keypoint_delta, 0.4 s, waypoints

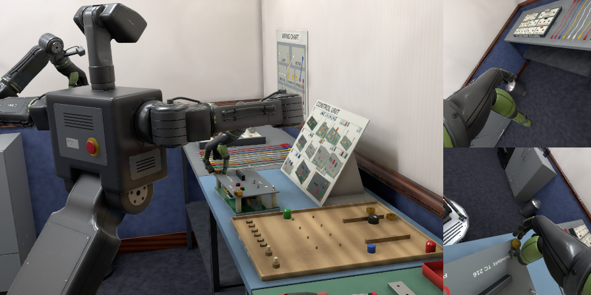R -37 498 1644, 1 100 -1, -85 1 53, 33, tips 15 23 124, 23 71 125, 7 71 125, -10 40 66, -21 39 60. L -535 258 1851, 0 100 -1, -31 -1 -95, 96, tips 15 12 123, 21 -106 124, 4 -106 125, -13 -107 122, -28 -104 102. Base. Camera 579, -1 25 97, 100 5 0

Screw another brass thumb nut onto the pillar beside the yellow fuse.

R501499500511500544490500458t500500500i500500500m500500500r500500499l500500500 L500500501 B500500500
